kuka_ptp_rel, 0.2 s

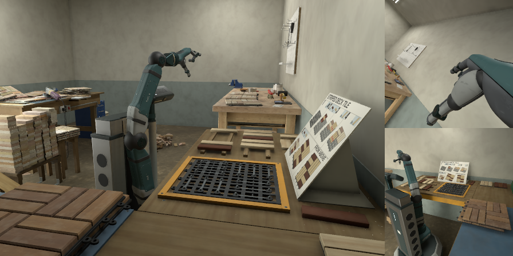R joints -71 -18 44 60 5, 135 279 373, 21 81 -54, 24 49 84, 72, tips 15 -12 123, 16 105 124, 6 43 76. Torso joints 76. Base. Camera 803 -958 366, -47 86 -22, 88 48 0

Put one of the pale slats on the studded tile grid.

PTP_REL {A1 0.17, A2 0.72, A3 1.18, A4 0.14, A5 -2.68}
GRIP(52.5)
SET_thumb({thumb_x 0.0, thumb_y 10.9, thumb_z 0.0})
SET_index({index_x 0.0, index_y -14.9, index_z -0.1})
